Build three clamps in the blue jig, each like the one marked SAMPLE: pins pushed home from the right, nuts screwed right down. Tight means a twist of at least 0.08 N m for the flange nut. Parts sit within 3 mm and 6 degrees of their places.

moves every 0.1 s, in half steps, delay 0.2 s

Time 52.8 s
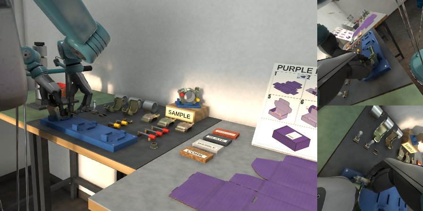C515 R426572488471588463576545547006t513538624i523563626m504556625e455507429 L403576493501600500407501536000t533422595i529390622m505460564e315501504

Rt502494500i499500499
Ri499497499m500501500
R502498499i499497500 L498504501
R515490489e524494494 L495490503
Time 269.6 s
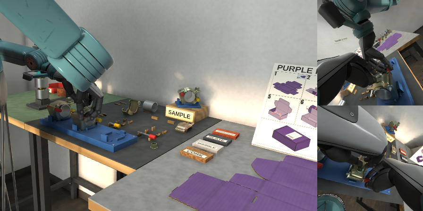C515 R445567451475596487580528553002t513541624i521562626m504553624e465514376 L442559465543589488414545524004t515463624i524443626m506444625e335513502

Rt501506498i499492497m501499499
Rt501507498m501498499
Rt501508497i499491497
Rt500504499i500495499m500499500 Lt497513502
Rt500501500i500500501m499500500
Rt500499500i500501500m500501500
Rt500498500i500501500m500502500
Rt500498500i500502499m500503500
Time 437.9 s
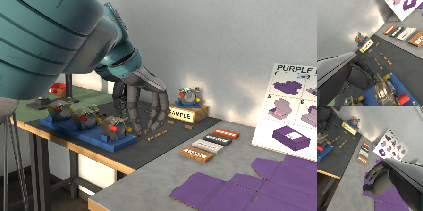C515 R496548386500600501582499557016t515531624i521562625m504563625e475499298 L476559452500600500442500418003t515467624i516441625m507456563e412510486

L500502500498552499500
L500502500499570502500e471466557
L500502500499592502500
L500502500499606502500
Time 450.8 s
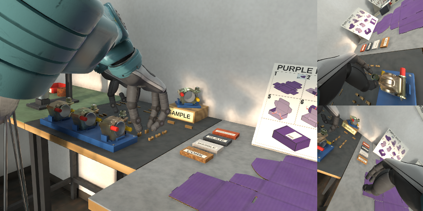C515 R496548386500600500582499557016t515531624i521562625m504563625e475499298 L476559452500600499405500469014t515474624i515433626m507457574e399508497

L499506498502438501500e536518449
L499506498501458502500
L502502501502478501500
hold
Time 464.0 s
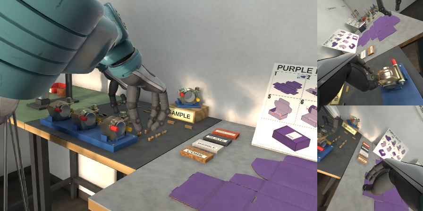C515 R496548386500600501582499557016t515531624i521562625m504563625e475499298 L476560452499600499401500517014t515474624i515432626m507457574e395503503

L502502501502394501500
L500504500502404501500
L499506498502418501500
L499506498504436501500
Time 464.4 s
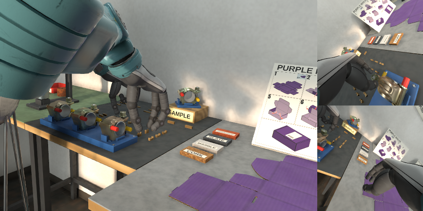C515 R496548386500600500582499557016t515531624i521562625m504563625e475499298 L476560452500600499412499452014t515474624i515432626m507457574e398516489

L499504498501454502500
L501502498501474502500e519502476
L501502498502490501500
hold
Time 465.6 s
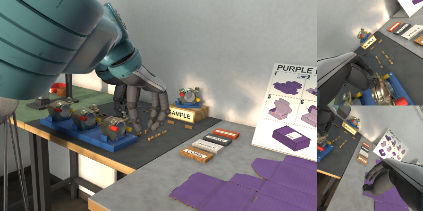C515 R496548386500600501582499557016t515531624i521562625m504563625e475499298 L476561452500600500451500413008t515470624i515437626m507457574e405522473

L500500500500570500500t499500500i501502499e470476567
L500502500500588500500t500493499i501507497m500500498
L498502499500602500500t500487497i502512495m500500497
L498502499498608499500t500485496i502515494m500500497
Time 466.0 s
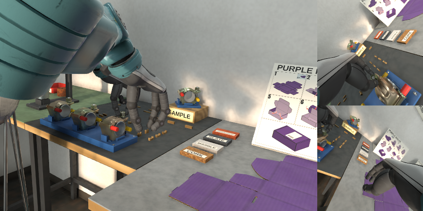C515 R496548386500600501582499557016t515531624i521562625m504563625e475499298 L476561452499600500419500441007t516472624i516441626m507457574e401519483

L500500500498608501500m500500497e483432574
L499502502498604501500i503516494m500500497
L499502502498600501500t501487496m500500497
L499500502498594499500i503515495m500500497e535430534
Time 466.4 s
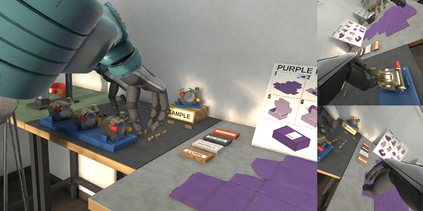C515 R496548386500600501582499557016t515531624i521562625m504563625e475499298 L476561452499600501401499515005t515469624i516442625m507457571e395508499

L499500504498586499500
L501502504500582500500t502487496m500500497
L501502502499584502500
L502500501499588502500m500500497
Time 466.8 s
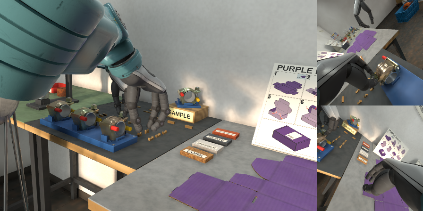C515 R496548386500600500582499557016t515531624i521562625m504563625e475499298 L476561452500600500426499567004t515469624i517442625m507457568e400494506

L502500501498596499500
L500502500498604499500
L500502500500608500500m500499498
L500500500500608500500
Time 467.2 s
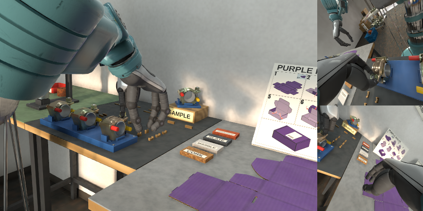C515 R496548386500600500582499557016t515531624i521562625m504563625e475499298 L476561452500600500490500600004t515469624i517442626m507457564e411493500

L500500500500608500500
L500500500502608501500e577472408
L502500501502608499500
L502500501502606499500
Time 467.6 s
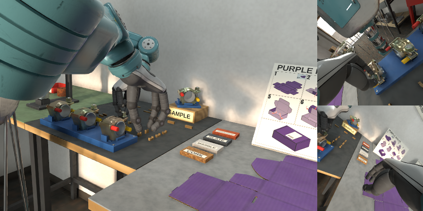C515 R496548386500600500582499557016t515531624i521562625m504563625e475499298 L476561452499600499564502577005t515469624i517442625m507456563e428492484

L500502500502594499500
L502500501502578499500t503486496i501515494m500499500
L502500501500560500500
L502500501500542500500
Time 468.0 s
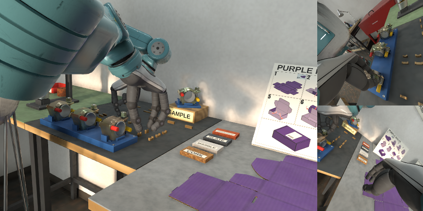C515 R496548386500600500582499557016t515531624i521562625m504563625e475499298 L476561452499600499599501517005t516469624i517442626m507455563e438488469

L502500501501522498500
hold
hold
L500500500502500501500
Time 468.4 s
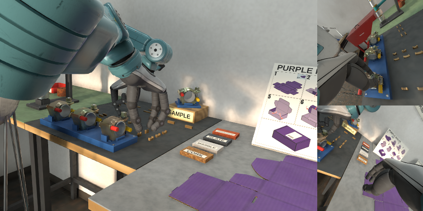C515 R496548386500600501582499557016t515531624i521562625m504563625e475499298 L476561452499600499600501491006t517469624i516442625m507455563e439488466

hold
L500500500500500500500
L500500500500496500500t500493498i501507497
L502498501500492500500t499500500i500501500
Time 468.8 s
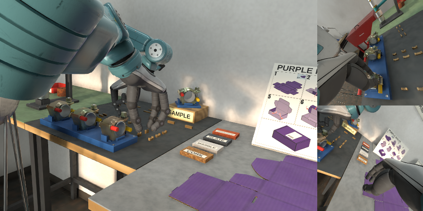C515 R496548386500600501582499557016t515531624i521562625m504563625e475499298 L476561452499600500600501491006t517469624i516442625m507455563e439488465

L502496501500482500500t500501500i500499500
L502494501500472500500t501502500i500499500
L500496500500456500500t501502500i500499500
L500498500500438500500t500503500i499498500
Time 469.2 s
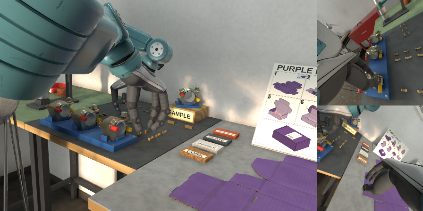C515 R496548386500600501582499557016t515531624i521562625m504563625e475499298 L476561452499600500600501500008t517471624i516440626m507455563e439488466

L499500502500420500500t499504500i499493500m500502503e480506546
L499500502500402500500t498502500m500501504
L499500502500390500500t498500500m500501507
L499500502500386500500i500498500e429518597
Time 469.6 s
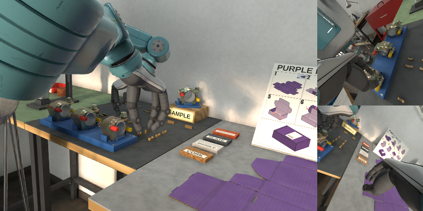C515 R496548386500600501582499557016t515531624i521562625m504563625e475499298 L476560452499600500588500548013t517474624i515436626m507456564e437489471

L500500500501386498500
L498500499499386498500m499500502
L498500499498388499500m499500502e410508578
L498500501498390499500
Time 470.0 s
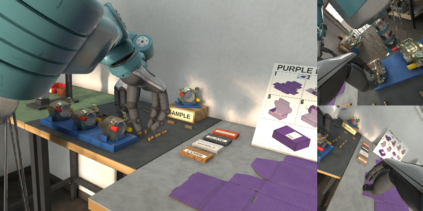C515 R496548386500600501582499557016t515531624i521562625m504563625e475499298 L476560452499600501524499597014t515474624i515433626m507456570e423492490

L498500499500396500500m500500502
L499500498501404498500m500500502e440504532
L499500496499410498500m500500502e441532512
L499500496498410499500m500500502e438568486
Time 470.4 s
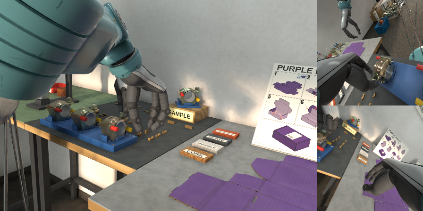C515 R496548386500600501582499557016t515531624i521562625m504563625e475499298 L476560453499600501449498586014t515474624i515432626m506457572e407493504

L499500498500404500500e441586464
L501500502501404498500
L501502502501412498500
L502504501501428498500
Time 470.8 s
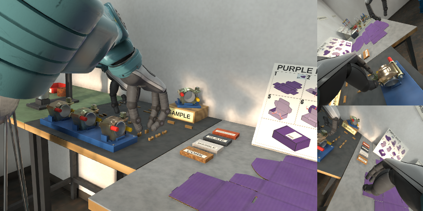C515 R496548386500600501582499557016t515531624i521562625m504563625e475499298 L476560452499600500407499536014t515474624i515432626m506457574e394504502

L500506500502444501500
L500504500502464501500
hold
hold
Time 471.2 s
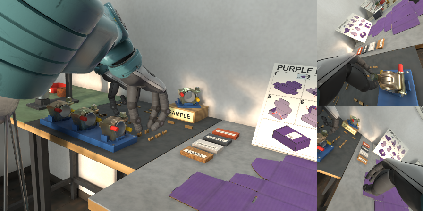C515 R496548386500600500582499557016t515531624i521562625m504563625e475499298 L476561452500600499401500488014t515474624i515432626m506457574e392515493

L500502500500500500500
hold
Lt500498500i500504500
L499500498500496500500t500496500i501506500
L499498498
L499498498500510500500t500496501i501506500
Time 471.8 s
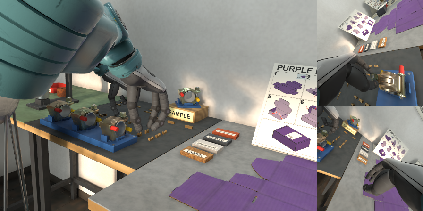C515 R496548386500600501582499557016t515531624i521562625m504563625e475499298 L476561452500600500401500485014t515474624i515433626m506457574e392516492

L500500500500528500500t500497500i500506500
L499502502500548500500t500496500i500506500
L500502500500564500500t500497499i500504499
L500502500499580502500t500491497i502510496m500500498
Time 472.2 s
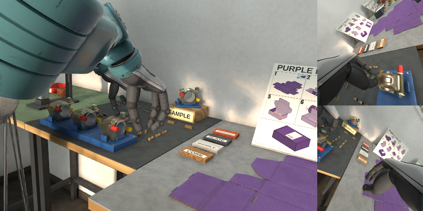C515 R496548386500600501582499557016t515531624i521562625m504563625e475499298 L476561452500600500400500492006t516469625i516439626m506457574e392515493

L498502501499592502500t501486496i503515494m500500497
L499502502500594500500t501484495i503517494
L499500502498592499500m500500497
L499500502498592501500i502516494m500500497
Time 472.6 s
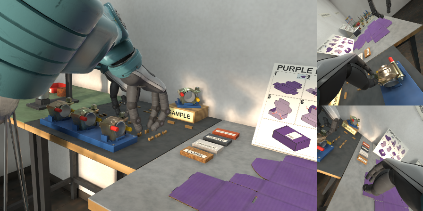C515 R496548386500600501582499557016t515531624i521562625m504563625e475499298 L476561452499600501411499546004t516468624i516441626m506456573e394505501

L501500502499596502500t500485495m500500497
L501500498500602500500m500500497
L501500498498604499500
L501500498498604499500m500500497
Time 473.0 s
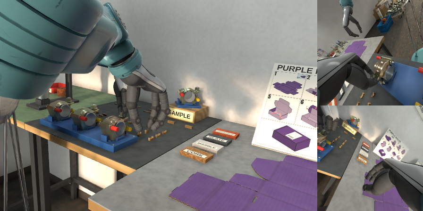C515 R496548386500600500582499557016t515531624i521562625m504563625e475499298 L476561452499600500460499591004t516468624i516441626m506456569e405499501

L500500500500604500500
L500500500502604501500m500500497e585470425
L501500498502604501500
L502500501501604498500
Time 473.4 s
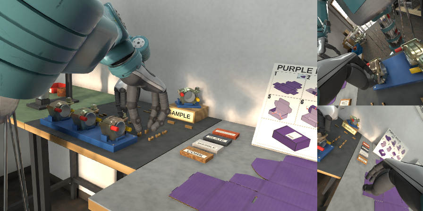C515 R496548386500600500582499557016t515531624i521562625m504563625e475499298 L476561452500600499533501594004t515468624i516441626m506456566e421497489

L502500501501606498500m500499498e554474419
L500500500502598499500
L500500500502584501500
L502500501502566501500
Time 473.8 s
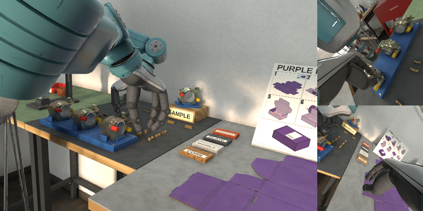C515 R496548386500600500582499557016t515531624i521562625m504563625e475499298 L476561452500600499589501545004t515468624i516441626m506456564e435491472

L502500501502550501500
L500500500501532498500
hold
hold
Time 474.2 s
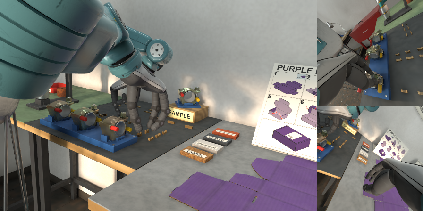C515 R496548386500600500582499557016t515531624i521562625m504563625e475499298 L476561452499600500600501500004t515468624i516441626m507455563e439489465

hold
L500498500500494500500t500492498i501508497
L500496500500488500500t501500500i500501500
L502494501500476500500t500501500i500499500
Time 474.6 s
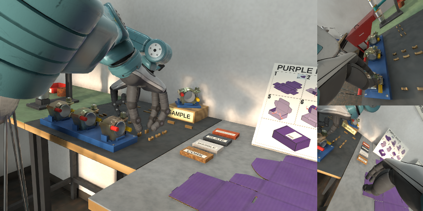C515 R496548386500600501582499557016t515531624i521562625m504563625e475499298 L476561452500600500600500490004t515468624i516441626m507455563e439489465

L502494501500466500500t500502500i500499500
L499496502500450500500t500502500i500498500
L498498501500432500500t500503500i500498500
L499500502500414500500t500505500i500493500m500501504e476508554
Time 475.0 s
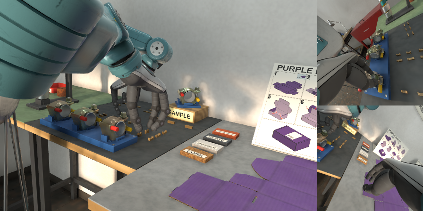C515 R496548386500600501582499557016t515531624i521562625m504563625e475499298 L476560452500600500600500503007t515469624i515439626m507455563e438489466

L500502500500400500500t500503500i500495500
L500500500500394500500m500501508
L499500502500392500500m500500505e429520589
L499500502500390500500m500499504
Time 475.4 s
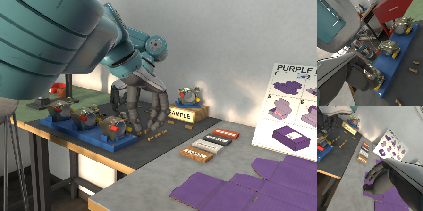C515 R496548386500600501582499557016t515531624i521562625m504563625e475499298 L476560452500600500579500562014t515474624i516434626m507456566e433491477

L498500499498390499500m500500502
L498500499499392498500m500500502
L498500499501392498500m500500502e417504559
L498500499500394500500m500500502
